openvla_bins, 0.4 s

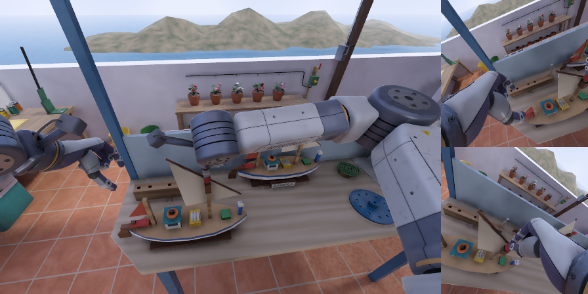R -38 71 481, -9 78 62, 4 -62 78, 0, tips 15 46 124, 17 55 126, 7 44 67, -10 41 59, -22 41 54. L -255 65 432, 31 70 64, 18 61 -77, 40, tips 15 -9 124, 15 -84 125, 6 -43 74, -10 -40 66, -21 -39 60. Base. Camera 642, 0 -79 -61

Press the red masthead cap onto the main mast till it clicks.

128 124 125 128 128 128 0 128 128 128 128 128 128 128 128 130 128 128 129 128 127 130 128 128 128 128 128 128 106 128 128 128 128 128 128 128 128 128 128 128 128 128 128 128 128 128 128
